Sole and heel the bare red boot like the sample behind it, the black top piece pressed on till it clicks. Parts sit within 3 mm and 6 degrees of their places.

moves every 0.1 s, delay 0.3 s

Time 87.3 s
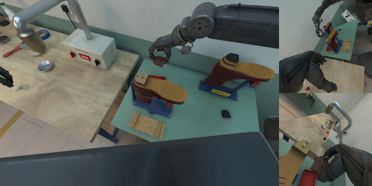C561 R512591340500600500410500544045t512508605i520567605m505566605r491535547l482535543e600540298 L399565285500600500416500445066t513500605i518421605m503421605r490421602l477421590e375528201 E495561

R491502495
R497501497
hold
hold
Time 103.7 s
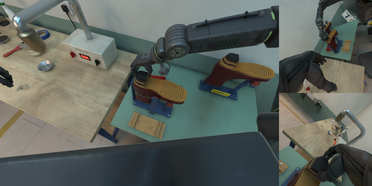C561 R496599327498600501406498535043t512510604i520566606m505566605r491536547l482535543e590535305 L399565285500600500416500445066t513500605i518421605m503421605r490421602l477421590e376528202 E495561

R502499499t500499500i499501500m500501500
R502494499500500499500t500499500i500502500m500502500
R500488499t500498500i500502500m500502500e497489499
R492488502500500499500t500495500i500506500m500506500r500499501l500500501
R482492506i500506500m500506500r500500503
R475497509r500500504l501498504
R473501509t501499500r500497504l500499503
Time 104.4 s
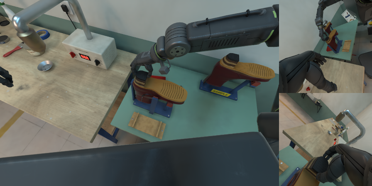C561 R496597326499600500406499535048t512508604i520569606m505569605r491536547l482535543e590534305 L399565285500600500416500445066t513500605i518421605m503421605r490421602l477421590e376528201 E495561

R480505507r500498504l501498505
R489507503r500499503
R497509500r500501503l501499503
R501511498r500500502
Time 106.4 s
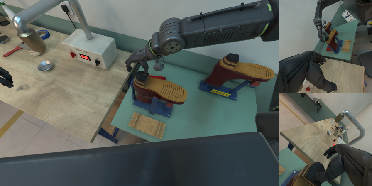C561 R494596327499600501406499535056t514506605i520575606m505574605r492534555l482532550e587532307 L399565285500600500416500445066t513500605i518421605m503421605r490421602l477421590e376528201 E495561

Rt500504500i500496500m500495500
Rt499504500i500496500m500495500
Rt499504500i500496500m500495500
Rt500499500i500496500m500499500
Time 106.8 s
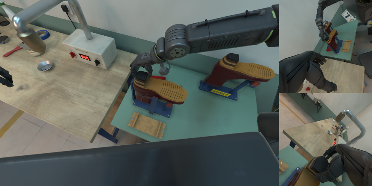C561 R496599326498600501406498535051t513508605i520572606m505570605r492534555l482532550e590534305 L399565285500600500416500445066t513500605i518421605m503421605r490421602l477421590e375528201 E495561

Rt500500499i500500499
Rt501507500i500497500m500495499
Rt501515498i499493499m500492498r500500498l500500498
Rt501519497i499491499m500490497
Ri499491499r500500497l501500498
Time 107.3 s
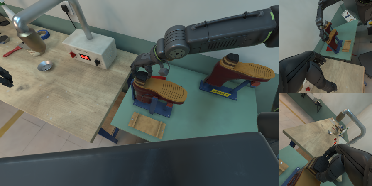C561 R496600326499600501406498535047t513509604i520569605m505568606r492534555l482532550e590535305 L399565285500600500416500445066t513500605i518421605m503421605r490421602l477421590e376528201 E495561

R501498499t501518497i499490499m500489498l501501498
R501496499r500500498
Rr500500498l500500498
Rr500500498l500500498
R501497498
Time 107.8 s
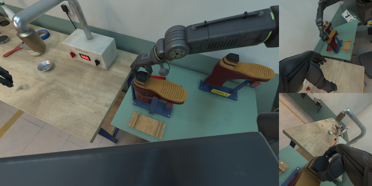C561 R496600326499600501406499535043t513511604i520567605m505567605r492534552l483533547e590535305 L399565285500600500416500445066t513500605i518421605m503421605r490421602l477421590e376528201 E495561

R501497498r500500498l500501498
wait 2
R501499498t500510499i500495500m500495499
R501501499t500501500i500501500m500500501r500500501l500500501
Rt500499500m500501500
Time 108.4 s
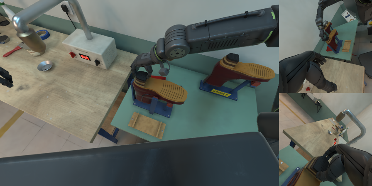C561 R496599326499600501406499535043t513511604i520567605m505567606r492534549l482534544e590534305 L399565285500600500416500445066t513500605i518421605m503421605r490421602l477421590e376528201 E495561

R501499499
R501491498i500501500m500500499
R503480499t500499500i500501500m500501500
R512466502t500493500i500507500m500508500r500500501l500500501
R523455506t500488500i500512500m500514500r500500502
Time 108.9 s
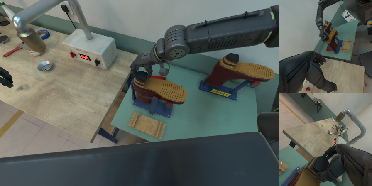C561 R496599326499600501406498535047t513509604i520569605m505568606r492534550l482534545e590535305 L399565285500600500416500445066t513500605i518421605m503421605r490421602l477421590e376528201 E495561

R538452512t500484499i500516499m500517499l500500501
R551453518t500486498m500514499r500500502l500500501e534496467
R560457523499500500500i500507499r500500502l500500501
R565461526i500504499m500504500l500500501
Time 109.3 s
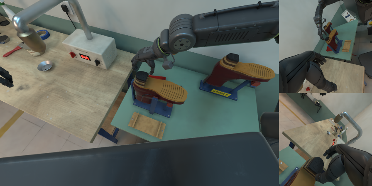C561 R499591327499600501406498535059t513503605i520575606m505575606r492534551l482534545e593531302 L399565285500600500416500445066t513500605i518421605m503421605r490421602l477421590e376528201 E495561

R567465527499500499500t500498500r500500502l500500501
R568469527r500500502l500500501
R563474524l500500501e516505479
R557479520l501499503
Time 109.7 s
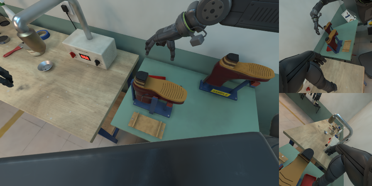C561 R516577335498600501406498535081t513490603i520588604m505589605r492533553l482534547e604532292 L399565285500600500416500445066t513500605i518421605m503421605r490421602l477421590e375528202 E495561

R544484515r500500501
R532489510
R519494506
hold
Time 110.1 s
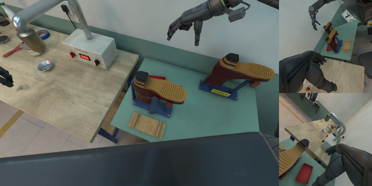C561 R535568343499600500406499535081t513489603i520589604m505590605r492533555l482533548e610534284 L399565285500600500416500445066t513500605i518421605m503421605r490421602l477421590e375528201 E495561

hold
hold
hold
hold
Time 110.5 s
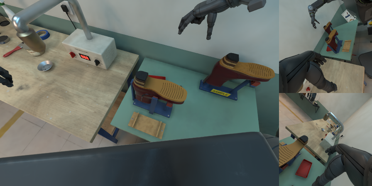C561 R543565346499600500406499535081t513489603i520589604m505590605r492533556l482533550e611534283 L399565285500600500416500445066t513500605i518421605m503421605r490421602l477421590e375528201 E495561

hold
hold
hold
hold
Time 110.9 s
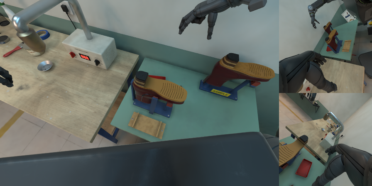C561 R544565346499600500406499535081t513489603i520589604m505590605r492533556l482533550e611534283 L399565285500600500416500445066t513500605i518421605m503421605r490421602l477421590e375528201 E495561

hold
hold
hold
hold
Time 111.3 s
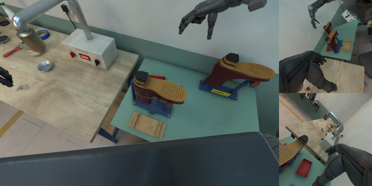C561 R544565346499600500406499535081t513489603i520589604m505590605r492533556l482533550e611534283 L399565285500600500416500445066t513500605i518421605m503421605r490421602l477421590e375528201 E495561

done
